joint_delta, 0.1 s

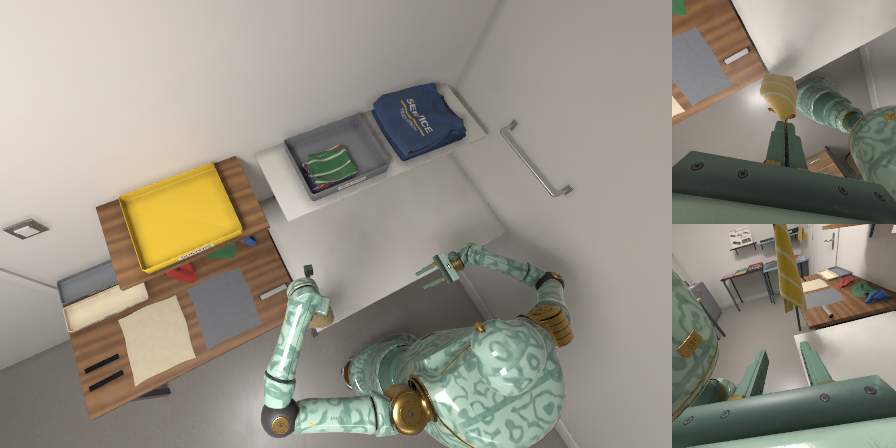R joints 19 51 -39 120 121 -58 -47, 328 -85 1084, 0 93 -37, 100 0 0, 45. L joints 103 72 -78 111 156 -132 55, 376 343 1273, -1 -12 -99, -61 -79 10, 2. Torso joints 468. Base. Camera 214 432 2344, 33 -23 -92, -42 -90 7

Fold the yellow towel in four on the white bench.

R501499499501498501502500 L500501500500500500499501 B503477502
